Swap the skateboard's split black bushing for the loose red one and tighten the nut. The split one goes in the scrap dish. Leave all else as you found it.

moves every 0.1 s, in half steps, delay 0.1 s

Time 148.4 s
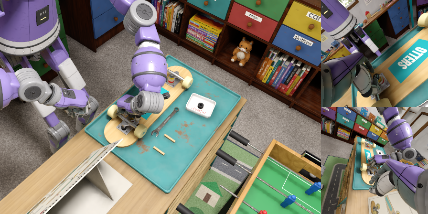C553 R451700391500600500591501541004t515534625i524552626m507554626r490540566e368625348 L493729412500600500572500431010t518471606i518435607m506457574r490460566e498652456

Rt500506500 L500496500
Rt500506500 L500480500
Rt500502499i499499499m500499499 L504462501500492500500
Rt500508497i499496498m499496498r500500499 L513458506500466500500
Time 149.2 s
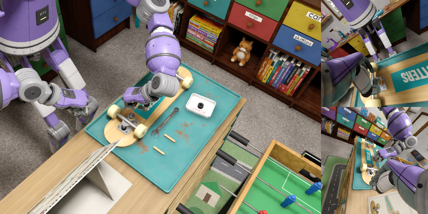C553 R451700391500600500591500541000t515543623i523550625m506549625r490541563e368625348 L498719414501600500597499474010t518471606i518435607m506457574r490460566e508648469

Ri500498500m500499500r500500497 L539486520498386502500e533502625
Rr500501498 L542494514498384502500e522500618
L543502506498384500500
Ri499498499 L542510498500386500500
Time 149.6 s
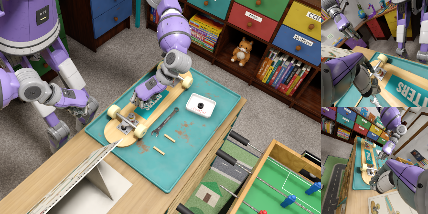C553 R451701391500600500591500541000t515541624i524550626m506550625r490541560e368625348 L507717418500600500586500551010t518471606i518435607m506457574r490460566e515649493

L544512494498386500500
Rr500500501 L540514494498392500500
L537512492498396500500e481528547
L533514491498400500500e457570535
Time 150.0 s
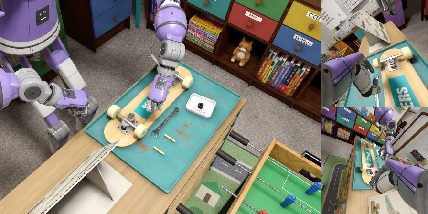C553 R451700391500600500591500541000t515541624i524550625m506550625r490541560e368625348 L515719417500600501525499597010t518471606i518435607m506457574r490460566e515648508

L539516492498394498500e440592519
L542514494499392496500e445582496
L543514492499388496500
L537512492500404498500
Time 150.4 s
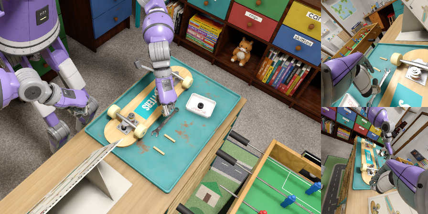C553 R451701391500600500591501541000t515541624i524550625m506550625r490541561e368625348 L523721415499600500453499588010t518471606i518435607m506457574r490460566e506663512

L527510494500428498500
L516508498502456498500
hold
hold
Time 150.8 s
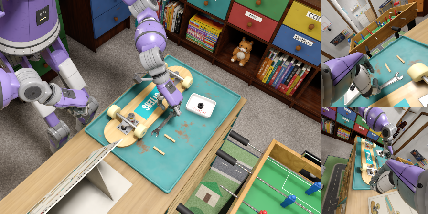C553 R451700391500600500591501541000t515541624i524550625m506550625r490541561e368625348 L528723414499600500419499559010t518471606i518435607m506457574r490460566e499671505

L500502500500500498500
hold
L500500500
hold
Lt500501502i500499503m500500501
Lt500509511i499489513m499500513
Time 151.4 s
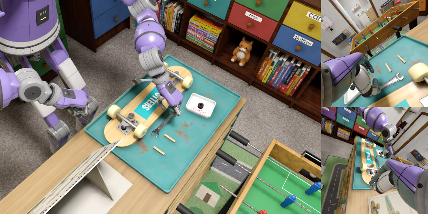C553 R451700391500600500591501541000t515541624i524550625m506550625r490541561e368625348 L528723414500600500419500559010t518471606i518435607m506457574r490460566e499672504

Lt501525517i501474517m498485536
Lt498535514i505465512m499452547
Lt498530506i506476504m501440535
Lt498518500i505490500m502458514
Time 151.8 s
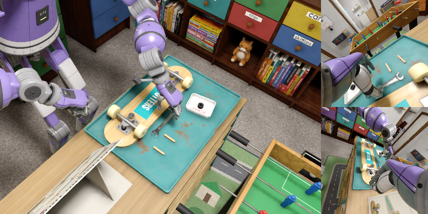C553 R451700391500600500591501541000t515541624i524550625m506550625r490541561e368625348 L528723414500600500419500559054t518494624i518408625m504442612r490460566e499672504

Lt499507499i503495499m502477501
hold
Lt499499501i501499500m500499500
L499510494500500498500t499494501i500510501m500509500
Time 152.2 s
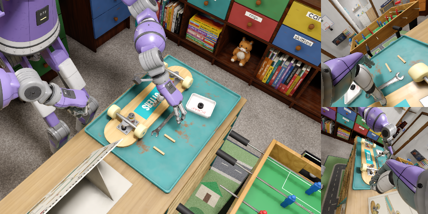C553 R451700391500600500591501541000t515541624i524550625m506550625r490541561e368625348 L528723414500600500419500559096t516511623i524395624m507395626r490460566e499672504

L498524484497500494500t499489501i500512501m500511500
L499534478495500493500t500486501i500512500m500511500
L499536478495500493500i500510500m500511500
L499528482495500495500i500511500m500512500
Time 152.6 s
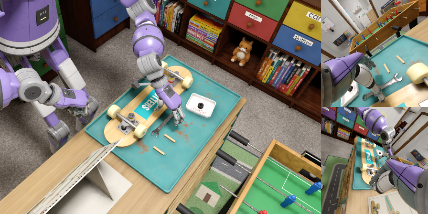C553 R451700391500600500591501541000t515541624i524550625m506550625r490541561e368625348 L528727411503600498419504559080t515502626i524407626m507406626r490460566e497674502

L499516490t500497498i500511500m500512500
Lt500492500i500510500m500510500
L500502500t500489500i500505500m500505500
Lt500499500i500501500
